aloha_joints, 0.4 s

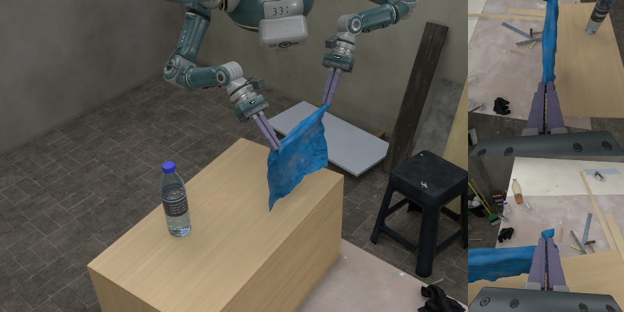R joints 28 37 -27 105 -142 62 11, 485 -166 674, 71 29 -64, 38 -92 0, 2. L joints 65 50 -81 130 -130 58 35, 341 45 675, 41 -48 -77, -76 -65 0, 2. Torso joints 1160. Camera 1634 -569 1549, -78 20 -59, 30 95 -8
[1.129, 0.877, -1.415, 2.270, -2.275, 1.012, 0.608, 0.03, 0.494, 0.637, -0.473, 1.830, -2.479, 1.078, 0.194, 0.03, 1.160]

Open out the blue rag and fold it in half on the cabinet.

[1.130, 0.877, -1.415, 2.271, -2.273, 1.015, 0.608, 0.05, 0.493, 0.638, -0.472, 1.831, -2.480, 1.077, 0.193, 0.06, 1.160]
